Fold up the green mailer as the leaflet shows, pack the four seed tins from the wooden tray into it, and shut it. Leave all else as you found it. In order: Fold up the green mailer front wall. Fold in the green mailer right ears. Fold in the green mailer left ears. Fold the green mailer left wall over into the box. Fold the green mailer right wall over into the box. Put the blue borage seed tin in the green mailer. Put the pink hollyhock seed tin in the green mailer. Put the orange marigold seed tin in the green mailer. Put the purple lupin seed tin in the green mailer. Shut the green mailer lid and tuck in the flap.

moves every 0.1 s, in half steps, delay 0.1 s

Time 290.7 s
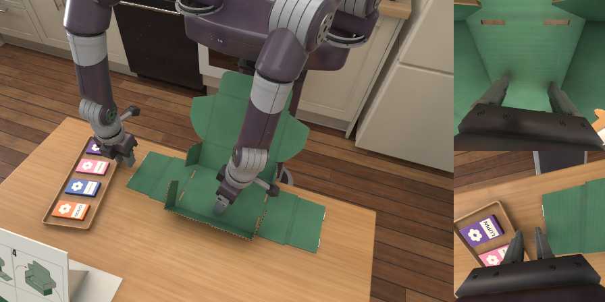C551 R431680384499599511593505465026e444559396 L504684356479597512449500414080e532564370

hold
hold
hold
hold
R509516504
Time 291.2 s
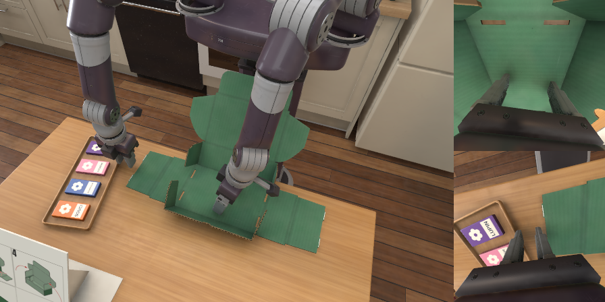C551 R431680384498599511593506465026e444559396 L504684356479597512449500414079e532564370

R513502503
R515500503
R512500499
R510502500
hold
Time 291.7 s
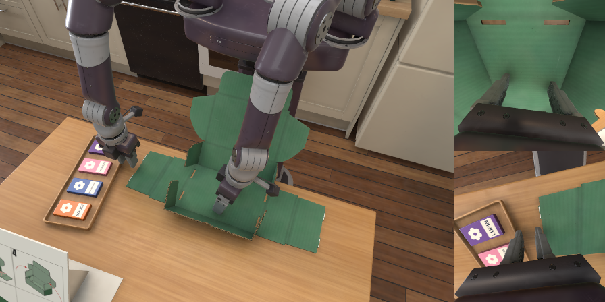C551 R433680383501599512594503465026e445558396 L504684356480597512449500414079e532564370

hold
R512502499
R520502498
R516500497
R508498498
